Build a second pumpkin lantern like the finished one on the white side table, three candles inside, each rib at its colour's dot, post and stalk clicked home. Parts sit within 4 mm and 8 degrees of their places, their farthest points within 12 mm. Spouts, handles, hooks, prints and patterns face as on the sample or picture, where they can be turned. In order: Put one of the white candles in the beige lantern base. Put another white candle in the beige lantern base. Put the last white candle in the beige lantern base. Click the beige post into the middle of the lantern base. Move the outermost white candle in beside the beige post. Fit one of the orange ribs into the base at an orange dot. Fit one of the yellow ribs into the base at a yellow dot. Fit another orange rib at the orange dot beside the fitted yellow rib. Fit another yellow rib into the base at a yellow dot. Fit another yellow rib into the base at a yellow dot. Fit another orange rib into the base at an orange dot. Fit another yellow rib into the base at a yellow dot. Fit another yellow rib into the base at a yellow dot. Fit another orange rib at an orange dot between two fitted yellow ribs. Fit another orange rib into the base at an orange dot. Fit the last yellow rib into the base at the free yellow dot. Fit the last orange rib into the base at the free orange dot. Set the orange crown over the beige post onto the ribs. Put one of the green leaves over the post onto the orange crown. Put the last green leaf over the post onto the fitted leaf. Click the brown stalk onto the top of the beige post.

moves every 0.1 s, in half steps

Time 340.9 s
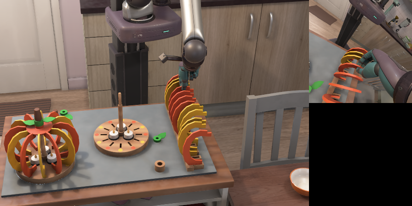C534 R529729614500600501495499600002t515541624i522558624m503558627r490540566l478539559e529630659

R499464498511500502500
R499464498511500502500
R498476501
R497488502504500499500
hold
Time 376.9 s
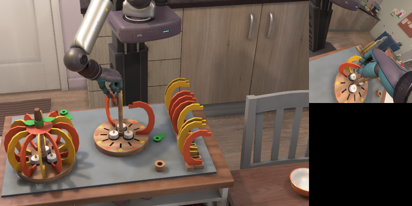C534 R462728598508599508578488562003t515540624i521559625m504557627r490540566l478539559e466634643

R506452505500498500500t500497500i500505500m500505500
R525444513498488501500t500490500i500509500m500508499
R548452527498478501500i502506500m501506499
R571466537497468502500t500493500i502501500m502502499e563456520
R583480543497462502500i502496500e573458520
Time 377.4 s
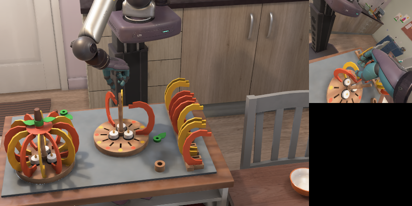C534 R469718602507599508570490570020t516530625i522567625m505564626r490540566l478539559e472626648

R587490545497458502500e578464521
R587498545497458502500i501498500e586470520
R585502546497458502500e594478522
R585504546497460502500e592480526
R585508546497460502500e592484528
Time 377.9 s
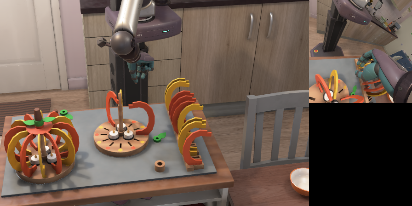C534 R489718611502600507544493590019t516530624i524563625m506564626r490540566l478539559e492619653

R585510546496460501500e591488531
R584512544496458501500e597494535
R585512546496458501500e597498539
R585512546496458501500e597502545
R584514544496460501500e585502546
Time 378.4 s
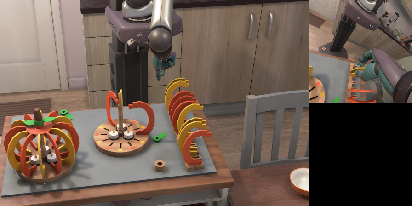C534 R508721621500600503513497599019t516530624i524563625m506564626r490540566l478539559e513618661

R581514544494460499500e581504547
R576514540494462499500e579508548
R564512535497468500500e571512544
R548510527497476500500e549510531
R525506516e523506518
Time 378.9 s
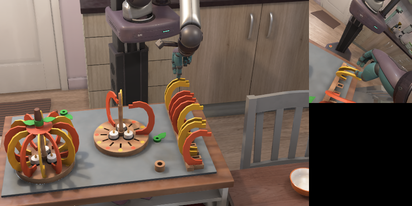C534 R524724629499600500486500599019t516530624i524563625m506564626r490540566l478539559e530619672

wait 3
R498498501
hold
hold
R496498501
R494498499
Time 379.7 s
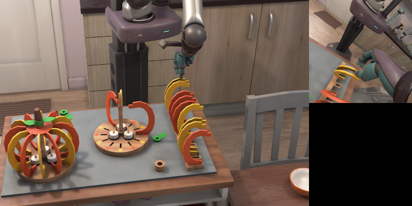C534 R526724630499600499484500599019t516530624i524563625m506564626r490540566l478539559e531619673

hold
hold
hold
R494506502
R493512500502500499500
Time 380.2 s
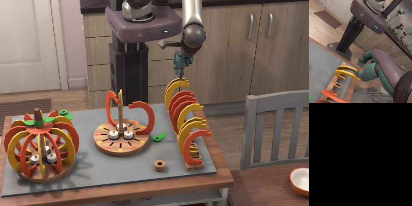C534 R525725630499600500484500599019t516530624i524563625m506564626r490540566l478539559e530619672

R493516500
R493514500
R496510501
R496508501
R497508502
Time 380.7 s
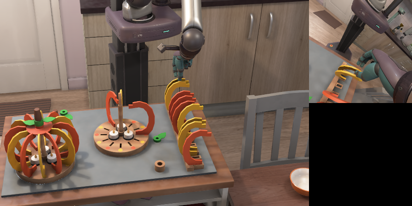C534 R525728630500600500484500599019t516530624i524563625m506564626r490540566l478539559e531621671

R496510505
R496512508
R496512511
R496508508
hold
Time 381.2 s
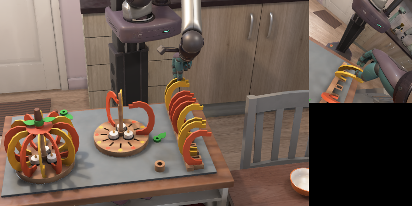C534 R524730631500600500484500599019t516530624i524563625m506564626r490540566l478539559e531621671

hold
hold
hold
hold
Rt499504500i498498500m499497500
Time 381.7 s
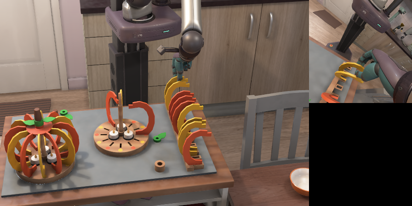C534 R524730631500600500484500599019t516530625i524563625m506564626r490540566l478539559e532621671

Rt499505500i498497500
Rt500505500
Rt501506499i499496499m499497500
Rt501507499i500495499
Rt501507499m499497500
